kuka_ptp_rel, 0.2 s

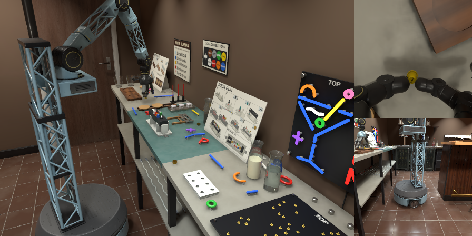R joints -15 47 3 109 -4 23 -26, 655 185 945, 1 1 -100, 68 73 1, 7, tips 0 -18 158, 30 105 172, 0 13 160, -30 104 171. Torso joints 680. Base. Camera -292 -1566 1554, 54 76 -37, 81 -58 0

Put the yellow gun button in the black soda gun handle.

PTP_REL {A1 1.16, A2 -3.88, A3 -0.25, A4 2.29, A5 0.17, A6 1.88, A7 0.06}
GRIP(0.0)
SET_thumb({thumb_x 0.0, thumb_y 2.0, thumb_z -0.4})
SET_index({index_x 0.0, index_y -3.4, index_z 1.6})
SET_middle({middle_x 0.0, middle_y -1.7, middle_z -0.5})
SET_ring({ring_x 0.0, ring_y -5.6, ring_z 2.8})
